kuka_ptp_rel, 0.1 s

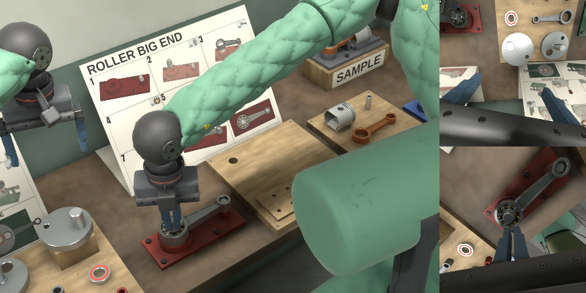R joints 118 8 -97 117 -70 74 120, 513 248 941, 0 0 -100, -24 -97 0, 6. L joints 145 66 -119 119 113 -101 50, 629 431 1083, 2 5 -100, -2 100 5, 110. Torso joints 480. Camera -211 351 1743, 73 -21 -65, -31 -95 -5

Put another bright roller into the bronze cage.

R: PTP_REL {A1 -0.04, A2 -0.03, A3 -0.08, A4 0.07, A5 -0.15, A6 -0.12, A7 0.16}
R: GRIP(0.3)
L: PTP_REL {A1 0.04, A2 0.00, A3 0.02, A4 0.06, A5 0.02, A6 -0.02, A7 0.06}
